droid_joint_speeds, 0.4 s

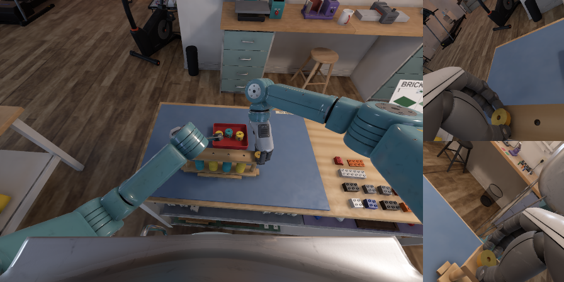R joints 68 21 -86 68 96 -105 -137, 401 -167 159, 0 0 -100, -100 -8 0, 22, tips 15 27 125, 24 65 126, 6 65 125. L joints 23 8 -48 106 -17 -107 74, 422 98 159, 0 0 -100, -83 -57 0, 21, tips 15 -28 124, 23 -65 125, 7 -63 125. Torso joints 442. Base. Head 0 56. Camera 101 0 687, 56 0 -83, 0 -100 0

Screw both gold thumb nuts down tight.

[-0.22, 0.46, 0.33, 0.30, 0.32, 0.67, 1.29, 0.96, 0.005, 0.041, -0.014, -0.005, -0.025, -0.008, -0.002, -0.023, -0.007, 0.05, 0.69, -0.06, 0.38, 0.96, 0.97, -1.10, 0.95, 0.000, -0.009, -0.003, -0.001, 0.007, -0.002, -0.001, 0.007, -0.001, 0.000, 0.000, 0.000, 0.000, 0.00, 0.00]
